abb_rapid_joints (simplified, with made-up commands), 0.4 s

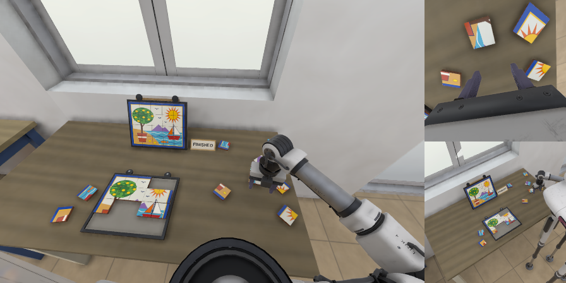R joints 78 81 -91 130 -98 96 52, 599 -80 68, 0 -1 -100, 0 -100 1, 66. Torso joints 640. Base. Camera 249 21 634, 68 18 -71, 26 -97 0
MoveAbsJ [77.8,80.5,-90.6,130.1,-98.0,95.8,51.9], v10, fine, tool0;
g_MoveTo 65.9;
Set_torso [640.0];
Set_base [0.0,0.0,0.0];

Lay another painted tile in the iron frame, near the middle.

MoveAbsJ [77.8,80.6,-90.6,130.2,-98.1,95.8,52.0], v80, fine, tool0;
Set_base [9.3,-19.5,-0.6];
